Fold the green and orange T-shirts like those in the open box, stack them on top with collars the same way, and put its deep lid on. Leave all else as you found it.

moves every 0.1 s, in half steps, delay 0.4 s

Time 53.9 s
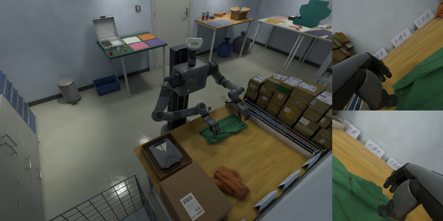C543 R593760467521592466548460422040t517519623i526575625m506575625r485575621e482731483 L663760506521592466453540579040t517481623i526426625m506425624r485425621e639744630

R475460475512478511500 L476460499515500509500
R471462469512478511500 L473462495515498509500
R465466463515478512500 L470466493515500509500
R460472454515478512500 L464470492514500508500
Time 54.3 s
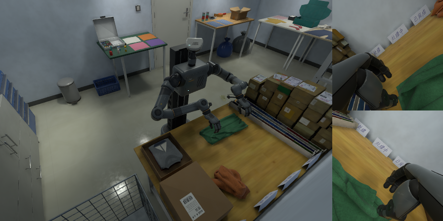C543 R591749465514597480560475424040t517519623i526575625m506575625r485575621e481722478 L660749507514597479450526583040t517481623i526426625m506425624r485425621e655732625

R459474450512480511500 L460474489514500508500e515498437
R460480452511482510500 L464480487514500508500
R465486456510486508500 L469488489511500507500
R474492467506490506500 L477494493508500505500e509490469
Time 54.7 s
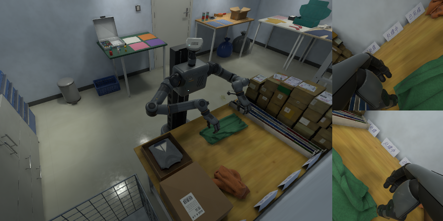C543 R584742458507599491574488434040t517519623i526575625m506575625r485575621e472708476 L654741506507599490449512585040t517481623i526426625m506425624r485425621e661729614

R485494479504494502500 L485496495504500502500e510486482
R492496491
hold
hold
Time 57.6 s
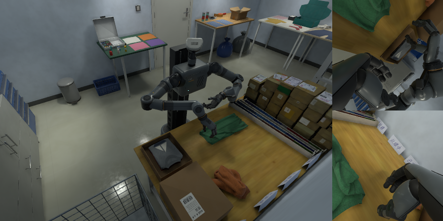C543 R574737446501600500583500444040t517519623i526575625m506575625r485575621e465694479 L578707494420456459538410521040t517482623i526426625m506425624r485425621e667723596

L574504442571458576500
L570510454567460574500
L561518466566462567500e506480491
L550528478565464563500
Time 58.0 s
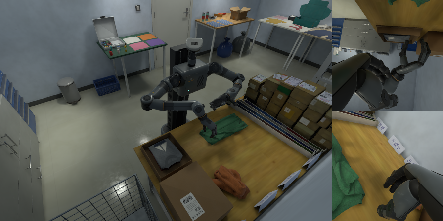C543 R574737446501600500583499444040t517519623i526575625m506575625r485575621e465695479 L594703476473459413587451496040t517481623i526426625m506425624r485425621e669720595

L536538494565466558500
L525542506562468553500e506480491
L515546517560472547500e505484492
L505548527562474542500e506484494
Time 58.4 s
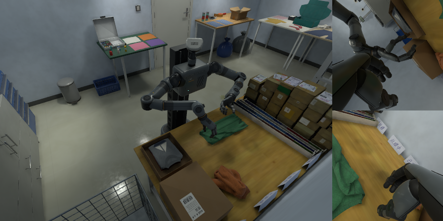C543 R574737446501600500583499444040t517519623i526575625m506575625r485575621e465694479 L611707465513506401599504513040t517482623i526426625m506425624r485425621e671715593

L497548537560476536500
L489544542555478532500
L486540546553482528500
L486534549550484523500
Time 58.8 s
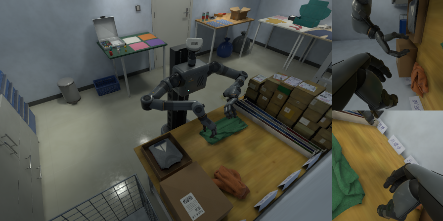C543 R574737446501600500583500444040t517519623i526575625m506575625r485575621e465695479 L617718467521557421585530544040t517481623i526426625m506425624r485425621e672711591

L484528550545486519500
L485524547540488515500
L487518543535490511500
L489514540529492508500e499496494
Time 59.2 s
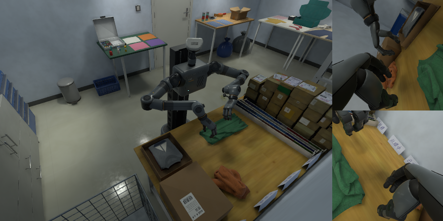C543 R574737446501600500583499444040t517519623i526575625m506575625r485575621e465694479 L615730477512589455568525569040t517481623i526426625m506425624r485425621e673707589

L490510532522494505500
L493508526518496503500
L496504517513496501500
L497502507506498501500
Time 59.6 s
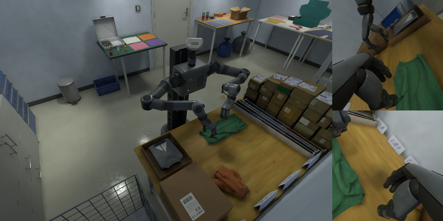C543 R574737446501600500583500444040t517519623i526575625m506575625r485575621e465694479 L611736488503599485558510580040t517481623i526426625m506425624r485425621e674703589

hold
hold
R503500501500494500500t500501500i500497500m500498500r500498500 L493500497500502500500t500498500i500501500m500501500r500502500
R504502500500486500500t500502500m500499500r500497500 L487500494500504500500m500500501r500503500
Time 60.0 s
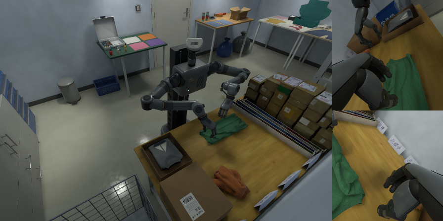C543 R574737446501600500583500444040t517519623i526575625m506575625r485575621e465695479 L609738495501600499555500583040t517481623i526426625m506425624r485425621e674703588

R508502497500480500500t501508499i500495499m500497499 L478500490500506500500t501491499i500505499m500502500
R511502498500476500500t500501500i500498500m500499500 L471502488500506500500t500500501i500501500m500501500
R512504500500474500500t500505499i500496499m500497499 L471504488500506500500t500494499i500504499m500503499
R510506501500472500500t500498500i500501500m500499500 L471506488500508500500t499502500i500500501m500502500
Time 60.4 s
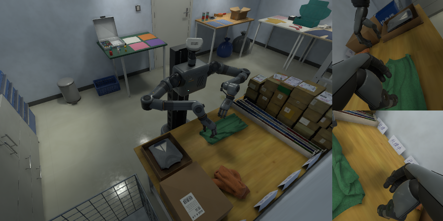C543 R575737446501600500584500446039t517519623i526574625m506575625r485574621e465695479 L608738495500600500555500583039t517481623i526426625m506425624r485426621e674703587

R510508501500472500500 L471508488500508500500t500501500
R511508503500472500500 L473508486500508500500
R510510501500474500500 L473508486500508500500
R510512501500474500500 L471510488498508501500
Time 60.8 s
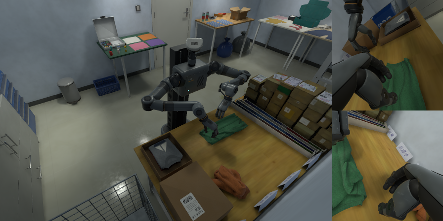C543 R577738446500600500592500461031t517523623i526570625m506572624r485572621e466695478 L603738492500600500559500581032t517477624i526429624m506427624r485428621e672705581

R511512503500472500500 L470512486499508503500
R511512503500472500500e517502489 L473512486500508500500
R512514504500474500500e521508489 L473512486500506500500
R509514504500474500500e518510491 L471514488500506500500
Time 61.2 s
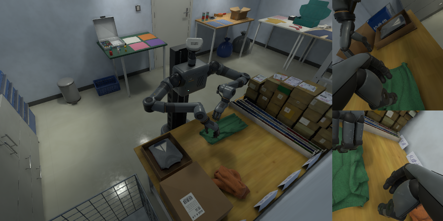C543 R579740446500600500598500482033t517522623i526571625m506572624r485572621e469697476 L597740489501600500564499577033t517478623i526429625m506428624r485428621e670707575

R509516506500474500500e521516492 L473514486500508500500
R510516505500474500500e522516491 L473516486500508500500
R510518505500476500500 L474516485498506501500
R510520505500480500500 L473520486498508501500
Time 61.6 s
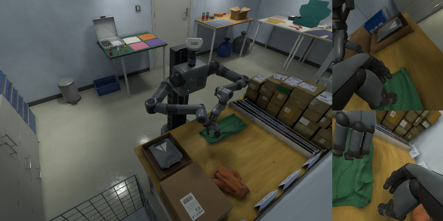C543 R581743447500600500600500503033t517522623i526571625m506572624r485572621e473699474 L590743486500600500568500573033t517478623i526429625m506428624r485428621e667710568

R513524509500484500500 L469524484500508500500
R512530511500486500500 L466530483500508500500
R512534511498486501500 L466536483500508500500
R512538511500486500500 L469538484500506500500
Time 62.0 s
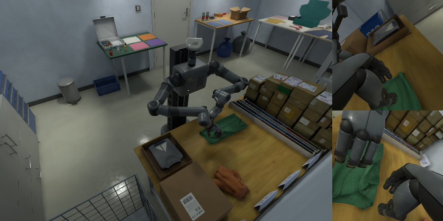C543 R584747448500600500597500522033t517522623i526571625m506572624r485572621e478702472 L584746483500600500572500569033t517478623i526429625m506428624r485428621e664712563

R513540509500486500500 L474540485498506501500
R510544508500488500500 L478544488498508501500
R506544506500490500500 L486544492500506500500
R502542503500490500500 L493542497500504500500
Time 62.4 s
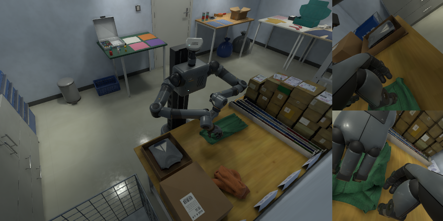C543 R586753450499600500594501534033t517522623i526571625m506572624r485572621e481706471 L577753479500600501577500564033t517478623i526429625m506428624r485428621e659715557

R501540502 L497540499
R501536502 L500536500
R500528500 L500526500
R498518501 L498518501
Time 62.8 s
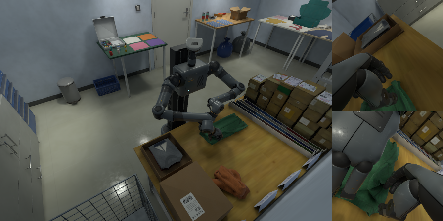C543 R588763452499600500590500543033t517522623i526571625m506572624r485572621e485711471 L573762476500600501580500561033t517478623i526429625m506428624r485428621e655719554

R498510501 L498508501
R500504500
hold
L502502499i500499499
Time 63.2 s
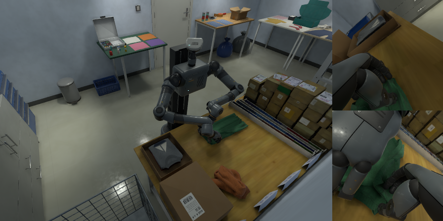C543 R588771452499600500589501545033t517522623i526571625m506572624r485572621e486714472 L572770476500600500580500560033t517478623i526429625m506428624r485428621e654722555

Rt500501500i500498500m500498500r500496500 L502502499500502500500t500498500i500504499m500503500r500503500
R500506500t500504500i500496500m500496500r501494500 L500504500t500495500i500505500m500505500r500505500
R500508500r501494500 L500504500500500500500i500504500m500505500r500505500
Ri500496500m500496500r501494500 L500504500t500496500i500504500m500505500r500505500
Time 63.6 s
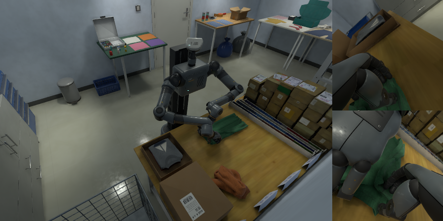C543 R588771452500600500589500545033t517522623i526571624m506572624r485572621e487715472 L572771476500600500580500560033t517478623i526429625m506428624r485428621e654723555

Rt500503500i500496500m500496500r501494500 Lt500495500i500505500m500505500r500505500
R496508498i500495500m500496500r501494500 Lm500505500r500505500
Rt499503500i500495500m500496500r501494499 Lt500495500i500505500m500505500r500505500
Rt499503501i500495500m500496501r501494499 Lt500494500i500505500m500505500r500505500
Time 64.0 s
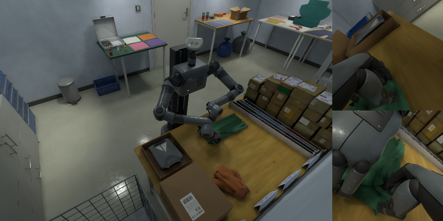C543 R589772452500600500589500545027t517525623i526569625m506568624r486566621e487715472 L572771476500600500580500559025t517475624i525433625m506433624r486433621e654723555

Rt500503501i499495500m500496501r500494500 Lt500494500i499505500m500505500r500505500
Rt500504500i499494500m500495500 Lt501493500i499506500m500505500r500505500
Rt500506500i499494500m500494500r500495500 Lt501492500i499506500m500505500r500505500
Rt500506500i499493500m500494500r500494500 Lt501496499i499507499m500506500r500505500
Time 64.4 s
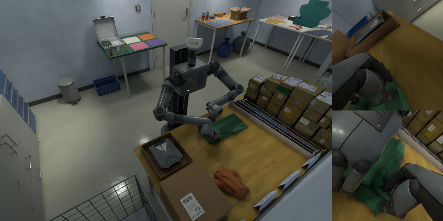C543 R589772452500600500589500545020t517528623i525565625m506564624r486558621e487715472 L572771476500600500580500560017t516472624i525438625m506439625r486439621e654723555

Rt500506500i499493499m500495500 Li499508499m500506500r500505500
Rt500507500i499492499m500494500 Li499508499m500506500r500506500
Rt500507499i500497499m500494499 Li499508498m500505499
Rt500508499i500499499m500494499 Lt501484496i499508497m500504498
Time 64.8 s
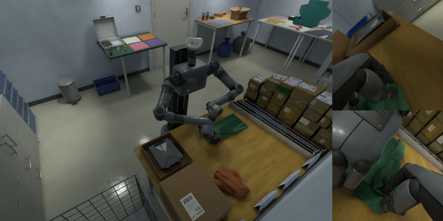C543 R589771452500600500589500545010t517532624i525560625m506558625r487552621e487715472 L572771476500600500580500560008t516468625i524443626m506445625r487446621e654723555

Rt501509497i499494498m500497498 Lt503473491i499513494m500506496
Rt503519493i499487496m500495497 Lt504466486i499516492m500508495
Rt504528488i498482493m500492496 Li499516492
Rt505531486i498481492m500491495
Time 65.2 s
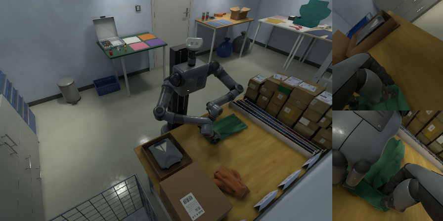C543 R589771452500600500589500545002t516536625i524556625m506552625r487548621e487715472 L572771476500600500580500559004t516470624i524448625m506450625r487452621e654723555

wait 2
R500498500 L503496501i499516493
R504488502 L507486503
R509474504 L510474505
R514460508 L513464509m500510495
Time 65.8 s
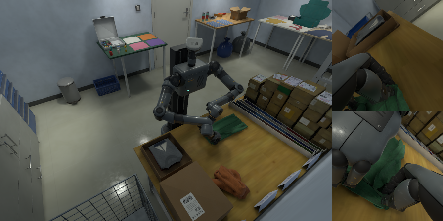C543 R588771452500600500589500545000t516539624i524553625m506553625r487548621e487715472 L572771476500600500580500559000t516465624i524449624m506449625r487452621e654723555

R517458513e508480490 L515460512i499517492
R520462513 L518462514
R525464513 L524466516
R528466515 L527468516
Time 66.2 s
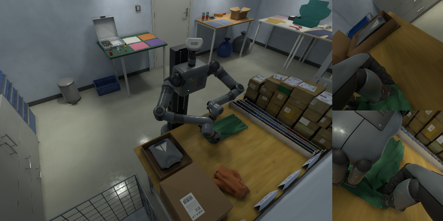C543 R589769453499600500589501545000t516539624i524553625m506553625r487548621e487714472 L573768477500600500580500559000t516464623i524449625m506449625r487452621e655722555

R528470515 L527472516
R526478515 L526476515
R519484512 L519484512
R514490508 L513488509
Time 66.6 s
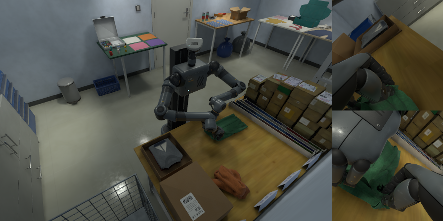C543 R594760455499600500589501545000t516539624i524553625m506553625r487548621e489711470 L578760480500600500580500560000t516464623i524449625m506449625r487452621e659718558

R508494505 L508494505
hold
hold
hold
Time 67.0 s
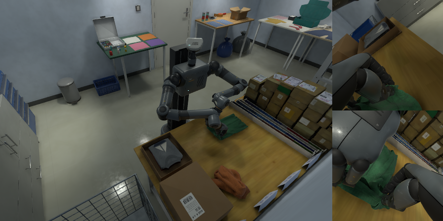C543 R599755459499600500589501545000t516539624i524553625m506553625r487548621e493710468 L583754483500600500580500559000t516464623i524449625m506449625r487452621e663715563

hold
hold
hold
hold
hold
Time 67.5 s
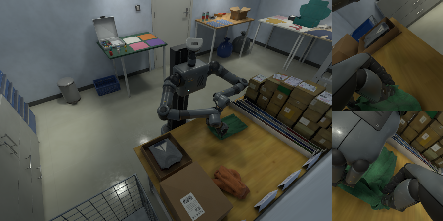C543 R600754459499600500589501545000t516539624i524553625m506553625r487548621e494710468 L584754483500600500580500559000t516464623i524449625m506449625r487452621e663714563

R510492505 L509492506
R519482512498500501500 L519482512498500501500
R531472519 L532472520499500503500
R539468525499500503500 L539468525499500503500
R544468525498500504500 L544468525498500504500e526474545
R544472525498500504500 L544472525e524474546
R544476525 L542476526499500503500e523474547
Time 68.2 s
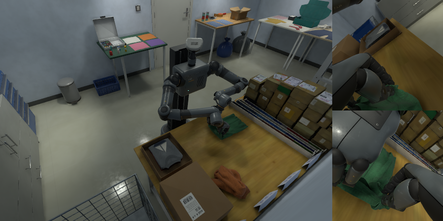C543 R603752461499600499589501545000t516539624i524553625m506553625r487548621e496709468 L586751485499600500580501559000t516464623i524449625m506449625r487452621e665713565

R542480526499500503500 L542480526499500503500e519480549
R542484526498500504500 L543484527499500503500
R545488526 L545490526499500503500
R545494526498500504500 L544496525498500504500
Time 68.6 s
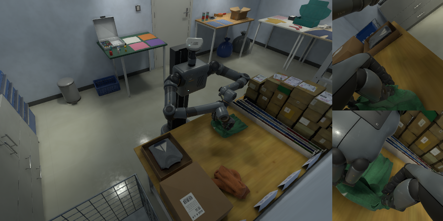C543 R612745466496600498589504545000t516539624i524553625m506553625r487548621e505707466 L596745491497600498580504559000t516464623i524449625m506449625r487452621e670708575

R544500525498500504500 L545500526498500504500
R545506526498500504500 L543504527498500504500
R546510528498500504500 L543508527498500504500
R546514528498500504500 L546514528498500504500
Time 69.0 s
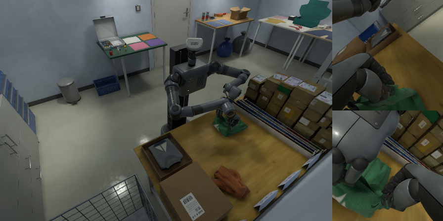C543 R622742472494600497589507545000t516539624i524553625m506553625r487548621e515706466 L605741497494600496580507560000t516464623i524449625m506449625r487452621e673704586

R548516527498500504500 L548518527498500504500
R548520527496500505500e552492515 L548520527496500505500
R545522526496500505500 L546522528496500505500
R545524526498500504500 L544526529499500506500
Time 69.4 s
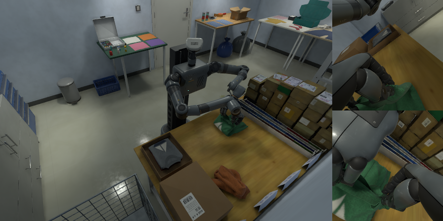C543 R631744478490599495589511544000t516539624i524553625m506553625r487548621e526705467 L615743503491599494580511559000t516464623i524449625m506449625r487452621e674701599

R542526526498500504500 L543526527499502506500
R541526524498500504500 L543526523498500504500
R541528524499500506500 L541526524498500504500
R539528525496500505500 L538528523498500504500
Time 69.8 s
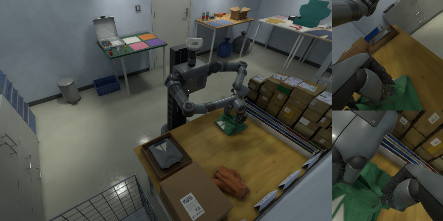C543 R641748484486599493588516544000t516539624i524553625m506553625r487548621e537704471 L625747509488599491579515559000t516464623i524449625m506449625r487452621e673697610

R538530523496500505500 L538532523498500504500
R535534523498500504500 L535534523496500505500
R534536521498500504500 L534536521496500505500e495498515
R531534519498500504500 L531534519498500504500
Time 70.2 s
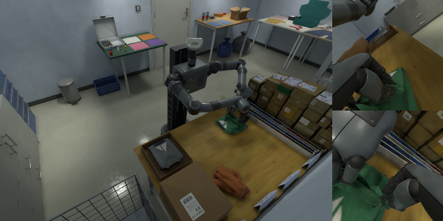C543 R650754489482598492588520544000t516539624i524553625m506553625r487548621e548704477 L634753514484598489579519558000t516464623i524449625m506449625r487452621e671695617

R526530515 L526530515499500503500
R519524512498500501500 L517526513499500503500
R511516507498500501500 L511518507
R505508504 L505508504
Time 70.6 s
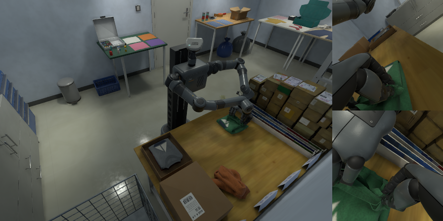C543 R658762494478597489587524544000t516539624i524553625m506553625r487548621e558705485 L642761519481597486578524558000t516464623i524449625m506449625r487452621e670695622

hold
R500500500
L500500500
hold
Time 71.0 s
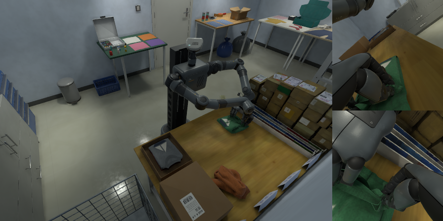C543 R661766496476597489586526543000t516539624i524553625m506553625r487548621e564706491 L645766521479597485577526558000t516464623i524449625m506449625r487452621e669697623

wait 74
Rt504524489i499487494m500494497r500503500 Lt504475490i499512494m500507496r500497500
Rt502506496i500501498m500506499r499510501 Lt502492497i500497499m500494499r499490501
Rt501486500i501511499m500514500r498520502 Lt501511500i501485501m500479501r498480502
Rt501480500i501516500m500517500r498521501 Lt501518501i502482501m500484500r498479501
Rt500478501i502518500m500514500r499512499 Lt501520501i502483499m500487499r499487499
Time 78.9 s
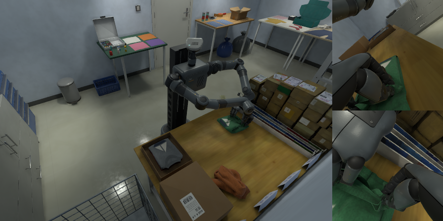C543 R662766496477597488586526543000t516539624i524553625m506553625r487548621e564706492 L645766521479597485577526558000t516464623i524449625m506449625r487452621e669696623

Rt500490500m500509500r499507498 Lt500510500i501490499m500493499r499493498
Ri500505500m500504500r500504499 Lt500502500r500496499
Li500499500m500498500
hold
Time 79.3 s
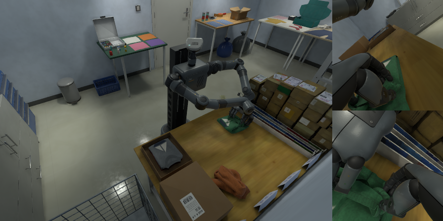C543 R662766496477597488586526543025t517526623i525566625m506568624r485569623e564706492 L645766521479597485577525558027t517475624i525433626m506431625r486431623e669696623

hold
L500500500
R501500502502500496500 L503500501502500496500
R504500502505500492500 L504502502505500492500
R506500501504500491500 L504502502506500491500
R507502503504500491500 L507502503505500492500
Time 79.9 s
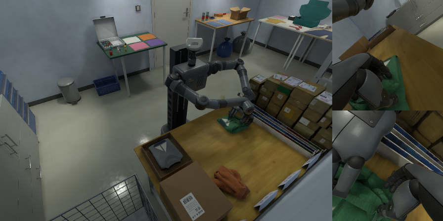C543 R662766496477597488586526543038t517519623i526574624m506574624r485574621e564706492 L645766521479597485577525558038t517480624i526426624m506426625r485426621e669696623

R508502505505500492500 L508500505505500492500
R509500506505500492500 L509502506505500492500
R509500506504500491500 L509502506505500492500
R509500506504500491500 L510502505506500491500
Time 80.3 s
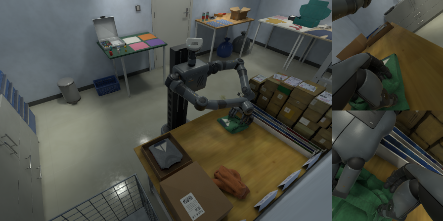C543 R663767497481598491587521544038t517519623i526574624m506574624r485574621e563707490 L646766522483598488578520559038t517480624i526426624m506426625r485426621e669695622

R513502506505500492500 L514502508507500493500
R518502510503500493500 L518500510506500494500
R520502513503500493500 L519500512504500495500
R520498513e512492511 L520498513502500496500
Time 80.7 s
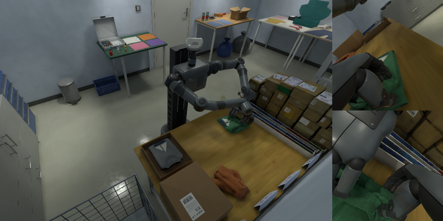C543 R665767498487599494588514545038t517519623i526574624m506574624r485574621e561709490 L648767523489599492579514559038t517480624i526426624m506426625r485426621e670694622

R519496512502500496500e515484509 L520496513502500496500
R519490512501500494500e514484508 L519492512502500496500
R515484509501500494500e509486504 L515486509502500496500
R510476505502500496500e503484498 L509476506502498496500
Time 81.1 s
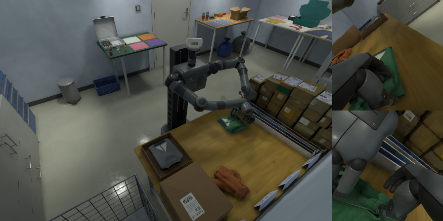C543 R668767501493600497589508545038t517519623i526574624m506574624r485574621e563710492 L652767525494600496580507560038t517480624i526426624m506426625r485426621e670692622

R503470501 L504468502502494496500
R497460495501500497500 L499456498502490496500
R495450492501500494500 L494446499503484498500
R493450488502500496500 L492448498503480498500
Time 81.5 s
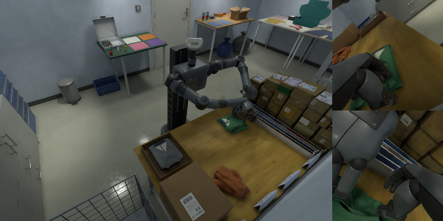C543 R673765503496600498589505545038t517519623i526574624m506574624r485574621e565707493 L656765528496600498580504560038t517480624i526426624m506426625r485426621e669689624

R491458489502498499500 L493460500502478499500
R493468488502496499500 L494468499500476500500
R492472486500496500500 L494472499500474500500
R489474486500496500500 L492474498500474500500
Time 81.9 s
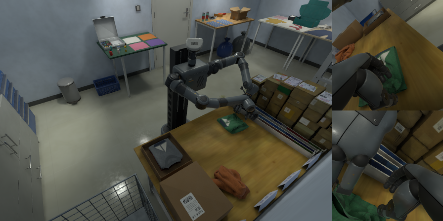C543 R673757503498600499589502545038t517519623i526574624m506574624r485574621e564704490 L657756528499600499575501566037t517480624i526426624m506426625r485426621e667680625

R487476487500494500500 L488478500500474500500
R486482485500494500500 L488482500500474500500
R487484482500496500500 L488484500500474500500
R487488482500496500500 L487488499500476500500
